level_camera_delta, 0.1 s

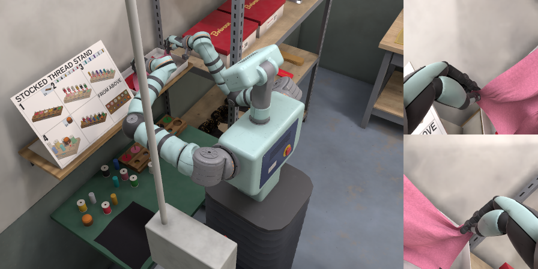R -174 1025 1553, -47 84 26, -65 -54 54, 0, tips 8 46 101, 17 33 102, 3 54 106. L -292 1016 1405, -43 84 33, 67 54 -51, 0, tips 13 -35 103, 20 -43 105, 4 -41 104. Base. Camera 1544, -2 71 71, 100 2 0

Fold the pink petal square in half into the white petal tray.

R497506502499500499500t507513493i499492495m501489495 L492508506499500499500t502483493i496514493m500504498 B500500500
